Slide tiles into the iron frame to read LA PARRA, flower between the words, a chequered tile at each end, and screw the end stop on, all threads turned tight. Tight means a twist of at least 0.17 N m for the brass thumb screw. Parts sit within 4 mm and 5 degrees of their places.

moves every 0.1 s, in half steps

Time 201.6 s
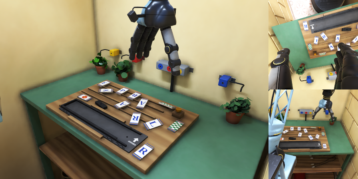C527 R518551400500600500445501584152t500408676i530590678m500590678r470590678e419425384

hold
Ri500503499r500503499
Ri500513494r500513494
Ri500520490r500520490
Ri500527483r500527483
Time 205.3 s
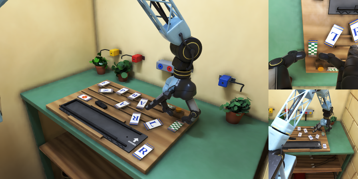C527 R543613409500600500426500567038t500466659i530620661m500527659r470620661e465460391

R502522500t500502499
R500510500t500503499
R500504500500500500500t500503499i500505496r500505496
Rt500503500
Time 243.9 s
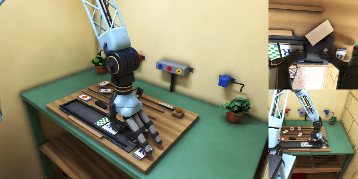C527 R494620392502600498576497435035t500470658i530624657m500528660r470625657e441454430

R544500463
R543500467
R535500471
R528500476
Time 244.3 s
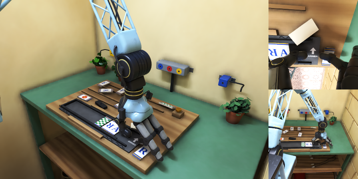C527 R502620386502600498576497435035t500470658i530624657m500528660r470625657e446457427

R519498484
R510498490
R506496497
R500490500
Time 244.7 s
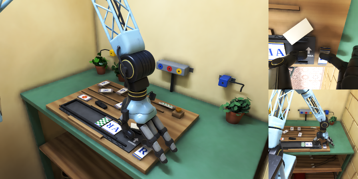C527 R504619384502600498576497435035t500470658i530624657m500528660r470625657e448458426

R493484505
R486480511502500502500
R481482516503500504500
R479488518
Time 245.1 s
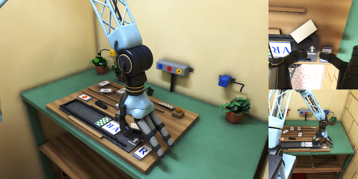C527 R501615386501600499576499435035t500470658i530624657m500528660r470625657e445455426

R483494516500500502500
R488498511
hold
hold
hold
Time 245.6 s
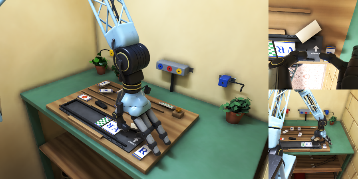C527 R499615388501600500576499435035t500470658i530624657m500528660r470625657e442453427

R491492506500500502500e491498508
R478484512501500504500e478490512
R456476527501500506500e461480518
R438472538502500508500
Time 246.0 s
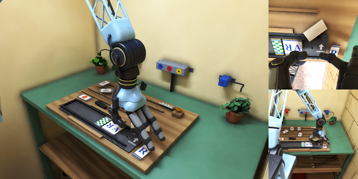C527 R493612392498600500576502435035t500470658i530624657m500528660r470625657e438451429

R418480552500498510500
R404488559498498513500
R396498565499498515500e439484534
R397500567501500516500e443488531
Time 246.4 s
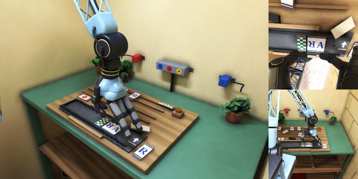C527 R474609404490599500577508436035t500470658i530624657m500528660r470625657e425446435

R397502567501500516500e443488529
R400500564501500514500e444488525
R409502556500498512500e453492521
R426508547500498512500e467496519
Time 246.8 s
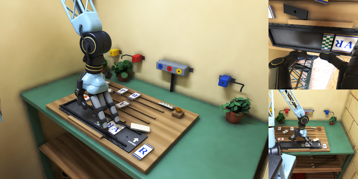C527 R454610417481598500576514436035t500470658i530624657m500528660r470625657e414443440

R449512532e484504513
R467514521501500506500e498506511
R483514509e507510507
R496514503e511510506
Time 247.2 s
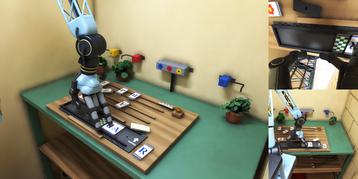C527 R448613421478598500576517437035t500470658i530624657m500528660r470625657e412444443

R502512500
R502508500
R504504497
R507502493
